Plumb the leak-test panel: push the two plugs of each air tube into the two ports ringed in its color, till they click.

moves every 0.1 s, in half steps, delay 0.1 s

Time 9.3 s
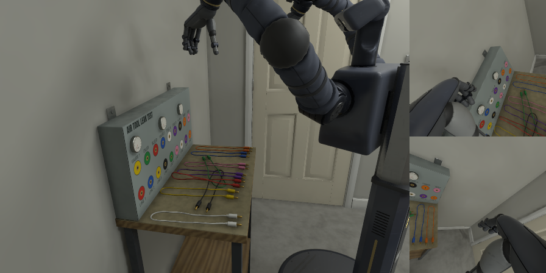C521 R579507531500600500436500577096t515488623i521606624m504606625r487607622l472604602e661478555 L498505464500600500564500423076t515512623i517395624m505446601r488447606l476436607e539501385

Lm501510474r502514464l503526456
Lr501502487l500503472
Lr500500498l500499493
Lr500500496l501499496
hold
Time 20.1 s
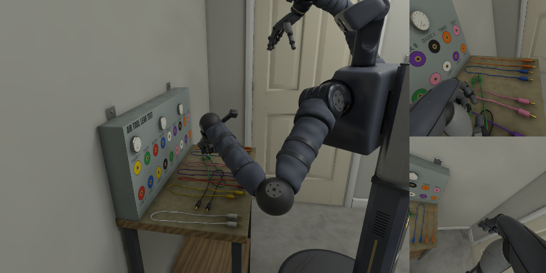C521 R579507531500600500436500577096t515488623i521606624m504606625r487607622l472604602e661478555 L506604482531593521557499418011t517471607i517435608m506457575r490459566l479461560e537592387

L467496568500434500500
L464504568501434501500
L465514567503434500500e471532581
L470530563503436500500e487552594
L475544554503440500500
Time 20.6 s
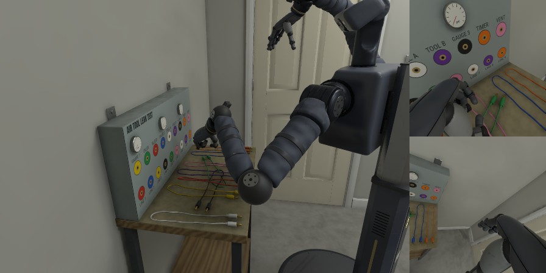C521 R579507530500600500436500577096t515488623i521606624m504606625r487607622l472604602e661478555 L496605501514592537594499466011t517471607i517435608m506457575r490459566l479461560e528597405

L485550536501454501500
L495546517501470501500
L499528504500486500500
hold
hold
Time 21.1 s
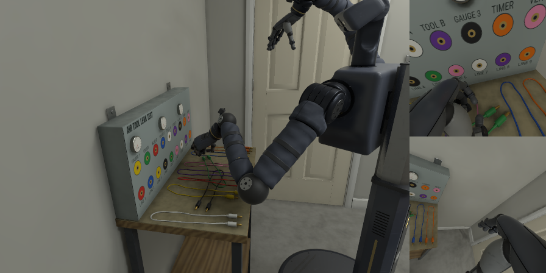C521 R579507530500600500436500577096t515488623i521606624m504606625r487607622l472604602e661478555 L493615508502592540600500496011t517471607i517435608m506457575r490459566l479461560e531604415

hold
Le496494496
Le480474486
Le464454476
L500500500e460444475
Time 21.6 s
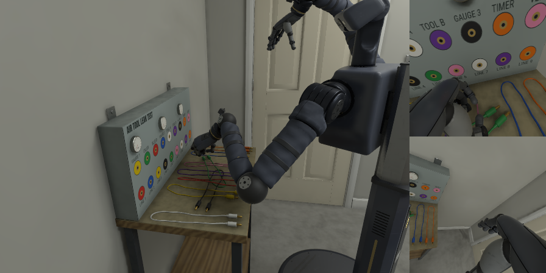C521 R579507531500600500436500577096t515488623i521606624m504606625r487607622l472604602e661479555 L493615508502592540600500496011t517471607i517435608m506457575r490459566l479461560e527599412

Le462442479
Le464442482
Le472450486
hold
hold
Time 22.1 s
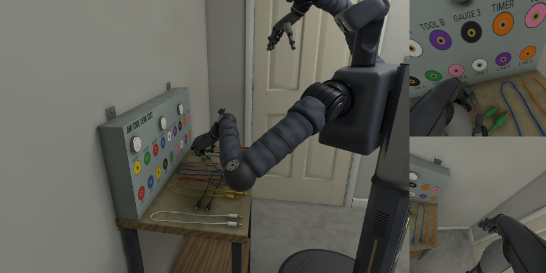C521 R579507531500600500436500577096t515488623i521606624m504606625r487607622l472604602e661479555 L493615508502592540600500496011t517471607i517435608m506457575r490459566l479461560e519587408

L500500500
hold
hold
L500510506494500500500
L502522510490498502500
L502532513487498502500
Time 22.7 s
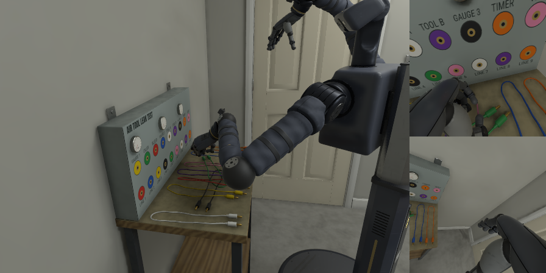C521 R579507530500600500436500577096t515488623i521606624m504606625r487607622l472604602e661479555 L493617509502593537600500496011t517471607i517435608m506457575r490459566l479461560e519589410

L500538511487500502500
L500532508490500502500
L500524503
L500516500
L501512501
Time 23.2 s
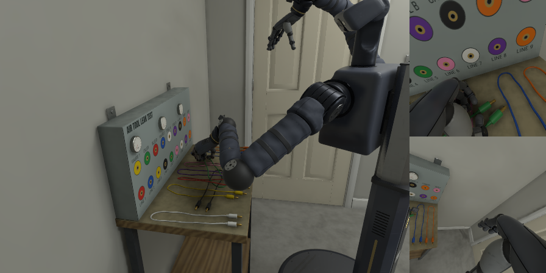C521 R579507531500600500436500577096t515488623i521606624m504606625r487607622l472604602e661479555 L492625510501596530600500496011t517471607i517435608m506457575r490459566l479461560e520592415

L500506508
L497502514
L499502510511500500500
L500506503520500500500
L500504497514500500500
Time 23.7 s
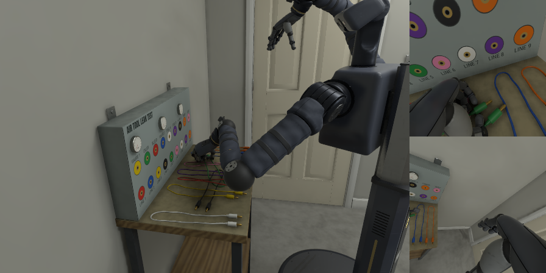C521 R579507531500600500436500577096t515488623i521606624m504606625r487607622l472604602e661479555 L492627513501594535600500496011t517471607i517435608m506457575r490459566l479461560e522594413

L501502499506500500500e498494490
hold
Lt500501499
hold
L500500500
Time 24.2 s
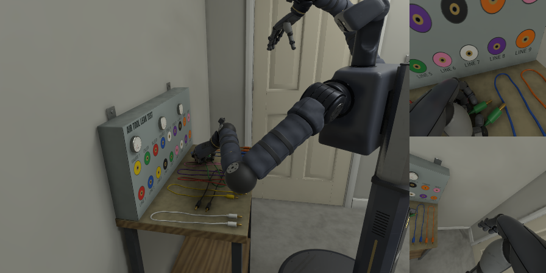C521 R579507531500600500436500577096t515488623i521606624m504606625r487607622l472604602e661479555 L492627513501592539600500496011t517472606i517435608m506457575r490459566l479461560e521593412

hold
hold
Lt500496501i500505500
hold
Li500505500
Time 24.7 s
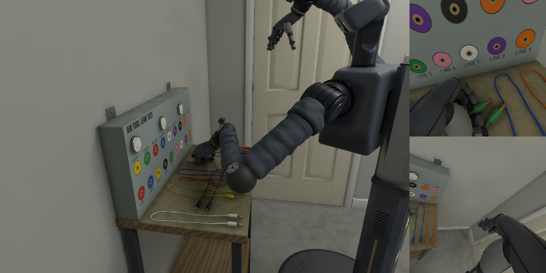C521 R579507531500600500436500577096t515488623i521606624m504606625r487607622l472604602e661479555 L492627513501592539600500496009t517471606i518437608m506457575r490459566l479461560e521593412

Lt501497500i501505500
Li501505500
Lt500497500i501505500
Lt500495497i501507496m500500499r500500499
Lt502484491i503516489m500500497r500500497l500500498
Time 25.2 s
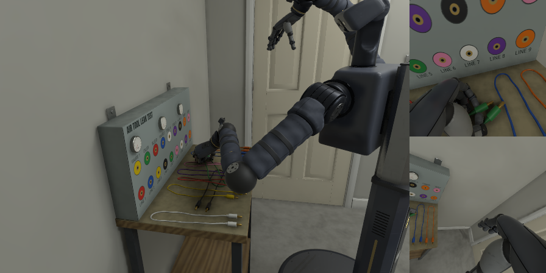C521 R579507531500600500436500577096t515488623i521606624m504606625r487607622l472604602e661479555 L492627513501592539600500496003t517468607i519442609m506457575r490459566l479461560e521593412

Lt503475484i505523482l501500497
Lt504475484i506523482m500500497r500500497
L500496500501498499500i505523483m500500497r500500497l501499497
L500482500500496497500m500500497r500500497
L499464496501488493500m500500497r500500497l500500498
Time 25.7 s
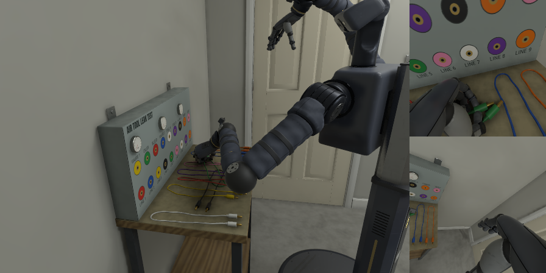C521 R579507531500600500436500577096t515488623i521606624m504606625r487607622l472604602e661479555 L493626513501592539600500497000t517465605i519443607m506457570r490460562l479460556e521593413

L494442486504474482500t504476484i506524482m500500497r500500497l500500498
L493434476507462470500
L491444466509454465500m500500497r500499497l500499498
L490462459511450463500
L487474456517448463500m500500497l500499498e504500490
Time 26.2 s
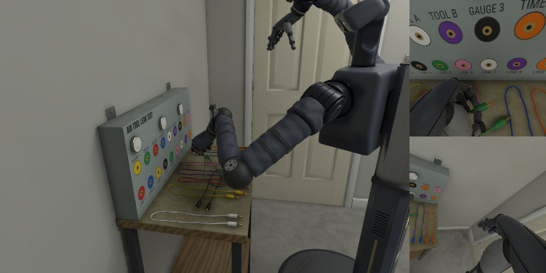C521 R579507531500600500436500577096t515488623i521606624m504606625r487607622l472604602e661479555 L491612507509588547593476528000t517465605i518443608m506457566r490459558l479460553e519592416

L487484453519446466500
L487490453522446469500m500499498r499499499l500499499
L488494455525448471500e516500460
L488498455528448474500e519496449
L487502456531448477500e532512456
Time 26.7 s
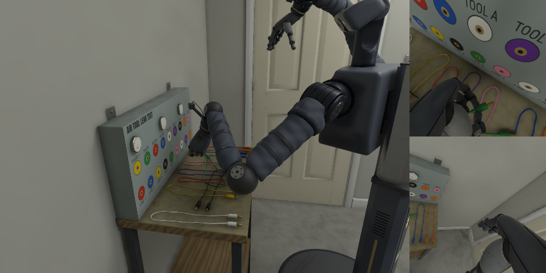C521 R579507531500600500436500577096t515488623i521606624m504606625r487607622l472604602e661478555 L487608495505573568558442558000t517465605i518443608m506456563r490458556l478458551e524592406

L484506459534448480500
L474508464534448483500
L459508474532450487500e547552506
L447506485528456491500e533546521
L453504496520472494500
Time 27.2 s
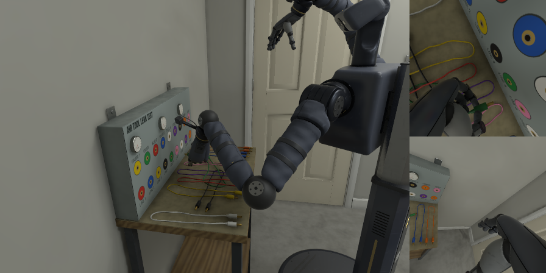C521 R579507530500600500436500577096t515488623i521606624m504606625r487607622l472604602e661478555 L478609486478549584518417553000t517465605i518443608m506456563r490458556l478458551e535603404

L465500502510486498500
L482500502503494500500
L496500501
hold
L501500501500500500500
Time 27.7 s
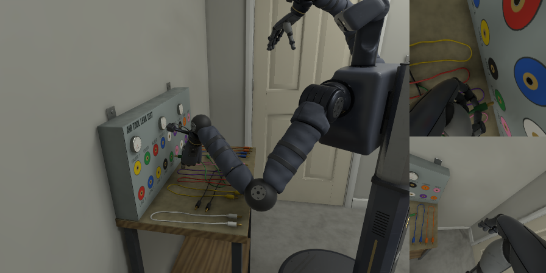C521 R579507531500600500436500577096t515488623i521606624m504606625r487607622l472604602e661479555 L472609486470544584511414549000t517465605i518443608m506456563r490458556l478458551e535604406

hold
hold
L499502501501502499500t504474482i506526480m500499500r500499499
L496506501500504497500i506526479
L494504503500502497500
L492502503
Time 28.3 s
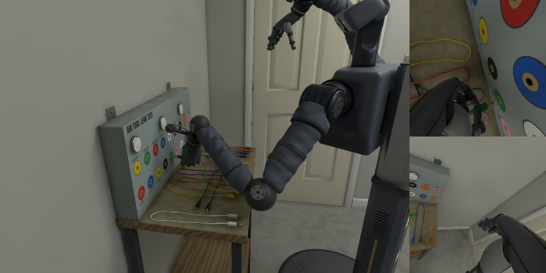C521 R579507530500600500436500577096t515488623i521606624m504606625r487607622l472604602e661479555 L471610487472544585511413549000t517464605i519443608m506455563r490457556l478458551e534604407

L492500503i506526479
L492498503
L490498502
L492500500
L493500502
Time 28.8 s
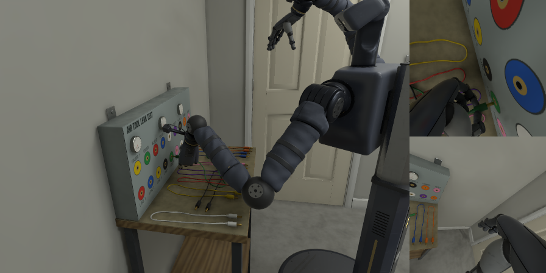C521 R579507531500600500436500577096t515488623i521606624m504606625r487607622l472604602e661479555 L468610488472544585511413549000t517464605i519443608m506455563r490457556l478458551e533604408

L492500503
L492498503
L493498502
L493498499
L491496497500496503500
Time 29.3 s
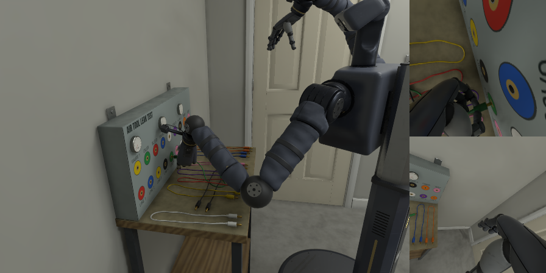C521 R580507530500600500436500577096t515488623i521606624m504606625r487607622l472604602e661479555 L467610488472544585510413549000t516464605i518443608m506455563r490457556l478458551e532603409

L491494497500486503500
L492492500500474500500
L487492502499470501500
L483490503499470501500
L482490504499480501500
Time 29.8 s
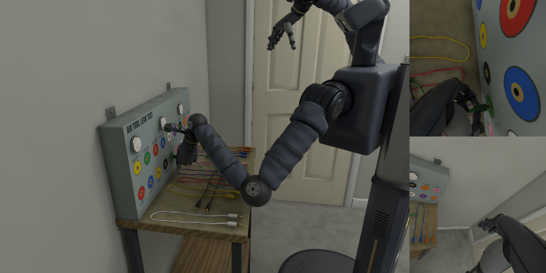C521 R580507531500600500436500577096t515488623i521606624m504606625r487607622l472604602e661479555 L465609488455546577500414551000t514464605i518442608m506455563r490457556l478458551e532605413

L479488505500494500500t507474481i507528478
L476490505
L473490505501502501500
L470492505501502501500
L476496505
